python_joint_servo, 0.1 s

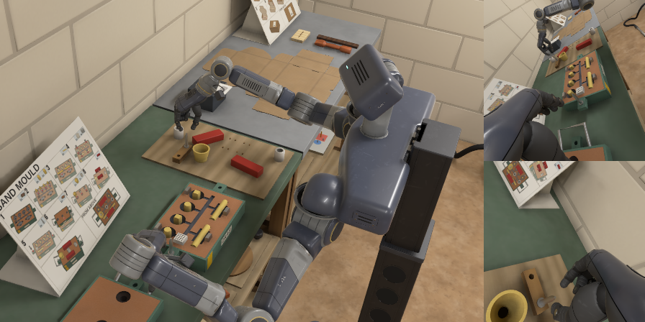R joints 33 73 -53 58 69 -76 -25, 657 -217 973, 0 0 -100, 78 63 0, 13, tips 15 27 124, 15 67 125, 6 43 74, -10 40 66, -21 39 60. L joints 78 72 -43 74 107 -115 -64, 390 423 1063, 6 -16 -98, -34 92 -17, 96, tips 15 12 123, 21 -106 124, 4 -106 125, -13 -107 122, -28 -104 102. Torso joints 551. Base. Camera -111 1221 2109, 29 -74 -61, -91 -41 7
right.servo_j([0.578, 1.266, -0.920, 1.019, 1.210, -1.327, -0.442])
right.gripper.move(0.013)
right.move_thumb(0.015, 0.027, 0.124)
right.move_index(0.015, 0.067, 0.125)
right.move_middle(0.006, 0.043, 0.074)
right.move_ring(-0.010, 0.040, 0.066)
right.move_little(-0.021, 0.039, 0.060)
left.servo_j([1.355, 1.255, -0.758, 1.298, 1.873, -2.013, -1.115])
left.gripper.move(0.096)
left.move_thumb(0.015, 0.012, 0.123)
left.move_index(0.021, -0.106, 0.124)
left.move_middle(0.004, -0.106, 0.125)
left.move_ring(-0.013, -0.107, 0.122)
left.move_little(-0.028, -0.104, 0.102)
torso.move(0.551)
base.move(0.000, 0.000, 0.000)

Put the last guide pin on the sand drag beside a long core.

right.servo_j([0.582, 1.221, -0.928, 1.016, 1.189, -1.292, -0.464])
right.gripper.move(0.014)
right.move_little(-0.021, 0.039, 0.059)
